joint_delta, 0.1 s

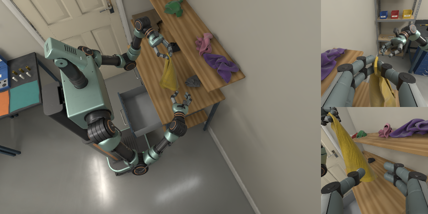R joints 12 27 120 83 -66 67, 530 -124 1204, 47 86 -22, 82 -51 -24, 37, tips 0 -27 146, 12 26 147, -12 26 146. L joints 42 10 116 74 -99 62, 527 70 1335, 31 -88 -37, -95 -28 -13, 0, tips 0 10 146, 12 -8 148, -12 -4 147. Torso joints 807. Base. Camera 277 -608 2148, 10 43 -90, 93 -35 -6

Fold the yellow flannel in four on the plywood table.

R472490478523509358501t500500499i500500500m500501500 L503502504498488491500t500475486i500522489m500519491 B500500500
